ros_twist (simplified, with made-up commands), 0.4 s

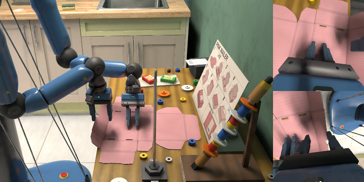R 361 -37 58, 5 0 -100, -100 -1 -5, 58. L 484 -21 21, 2 -63 -78, -100 -1 -2, 24. Base. Camera 600 -1089 753, -8 88 -48, 100 8 -2

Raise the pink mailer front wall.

right_twist: {linear: {x: -0.066, y: -0.037, z: -0.038}, angular: {x: 0.00, y: -0.28, z: 0.00}}
right_gripper: {position: 0.051}
left_twist: {linear: {x: 0.004, y: 0.001, z: 0.000}, angular: {x: 0.00, y: 0.00, z: 0.00}}
left_gripper: {position: 0.026}
cmd_vel: {linear: {x: 0.000, y: 0.000}, angular: {z: 0.000}}
